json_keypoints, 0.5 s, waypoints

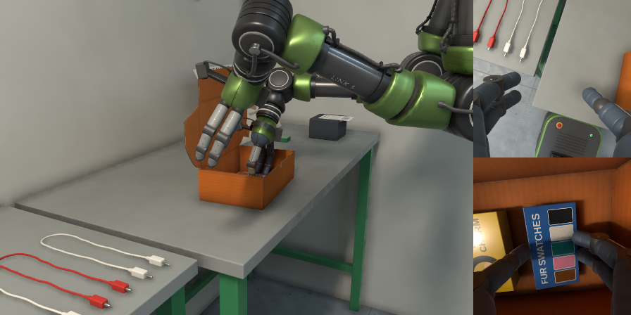R 527 -20 29, 16 0 -99, 10 -99 1, 48, tips 0 -32 145, 12 30 146, -12 35 147. L 425 340 195, 42 8 -90, 24 -97 3, 69, tips 0 44 145, 12 -43 147, -12 -43 147. Base. Camera 39 954 387, 47 -84 -28, -87 -49 -1
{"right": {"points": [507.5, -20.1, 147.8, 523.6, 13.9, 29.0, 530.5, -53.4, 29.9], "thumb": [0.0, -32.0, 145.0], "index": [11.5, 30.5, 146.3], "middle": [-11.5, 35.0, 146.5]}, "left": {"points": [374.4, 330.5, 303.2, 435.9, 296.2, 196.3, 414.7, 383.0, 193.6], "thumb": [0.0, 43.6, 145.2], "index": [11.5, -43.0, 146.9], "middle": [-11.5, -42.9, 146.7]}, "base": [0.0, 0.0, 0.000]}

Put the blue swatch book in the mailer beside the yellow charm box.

{"right": {"points": [507.7, -20.2, 148.2, 523.5, 15.6, 29.3, 530.8, -54.8, 30.2], "thumb": [0.0, -34.0, 145.1], "index": [11.5, 32.7, 146.5], "middle": [-11.5, 37.4, 146.6]}, "left": {"points": [374.4, 330.4, 303.1, 435.9, 296.1, 196.2, 414.7, 383.1, 193.6], "thumb": [0.0, 44.6, 145.2], "index": [11.5, -43.3, 147.0], "middle": [-11.5, -43.2, 146.8]}, "base": [0.2, 0.0, 0.000]}
